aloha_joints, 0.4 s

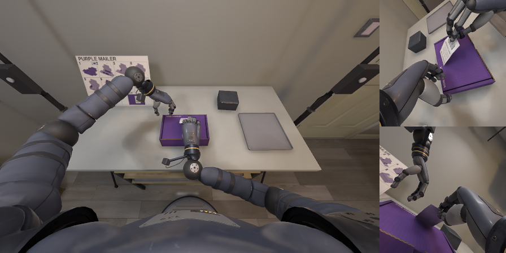R joints 16 17 -69 111 -73 -70 79, 485 11 446, 87 1 -49, 48 6 87, 0, tips 15 40 124, 21 51 126, 4 52 125, -12 49 121, -28 49 109. L joints 61 35 -60 83 85 -77 -37, 559 133 426, -8 12 -99, -21 97 14, 47, tips 15 -16 125, 21 -78 125, 4 -78 125, -12 -78 122, -28 -81 109. Torso joints 743. Base. Head 0 54. Camera 123 0 919, 58 0 -81, 0 -100 0
[1.066, 0.604, -1.039, 1.455, 1.476, -1.350, -0.640, 0.49, 0.015, -0.016, 0.125, 0.021, -0.078, 0.125, 0.004, -0.078, 0.125, -0.012, -0.078, 0.122, -0.028, -0.081, 0.109, 0.286, 0.298, -1.212, 1.945, -1.273, -1.215, 1.378, 0.00, 0.015, 0.040, 0.124, 0.021, 0.051, 0.126, 0.004, 0.052, 0.125, -0.012, 0.049, 0.121, -0.028, 0.049, 0.109, 0.743, 0.000, 0.000, 0.000, 0.000, 0.951]

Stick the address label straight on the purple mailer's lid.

[1.065, 0.605, -1.039, 1.455, 1.476, -1.350, -0.641, 0.49, 0.015, -0.016, 0.124, 0.021, -0.078, 0.125, 0.004, -0.078, 0.125, -0.012, -0.078, 0.122, -0.028, -0.080, 0.109, 0.234, 0.303, -1.235, 1.880, -1.330, -1.218, 1.470, 0.00, 0.016, 0.049, 0.121, 0.021, 0.045, 0.123, 0.004, 0.049, 0.123, -0.012, 0.049, 0.121, -0.028, 0.049, 0.109, 0.743, 0.000, 0.000, 0.000, -0.002, 0.950]
